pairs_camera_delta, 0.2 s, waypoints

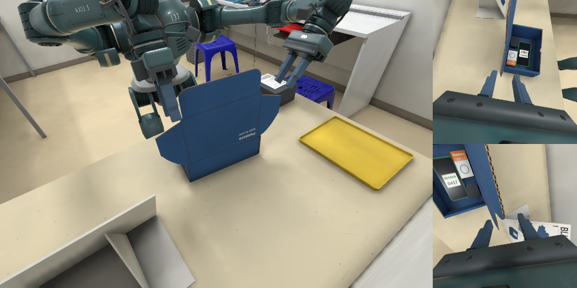R -94 -66 467, 22 90 38, 39 28 -88, 54. L 182 -169 590, -48 83 28, -44 -50 75, 34. Base. Camera 518, -7 -73 -68

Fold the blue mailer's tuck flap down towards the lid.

R: position x=+23 y=-11 z=+8 | L: position x=+0 y=+0 z=+0
